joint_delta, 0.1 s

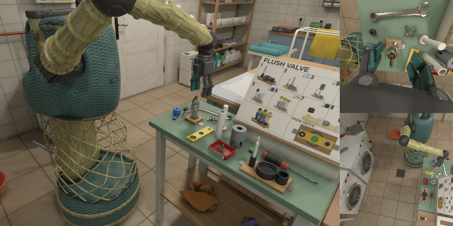R joints 127 17 61 107 122 67 17, 635 78 168, 0 0 -100, 84 -54 -1, 70. Torso joints 515. Camera 880 -894 587, -33 81 -48, 92 40 3

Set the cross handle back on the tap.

R454493537446474543268500
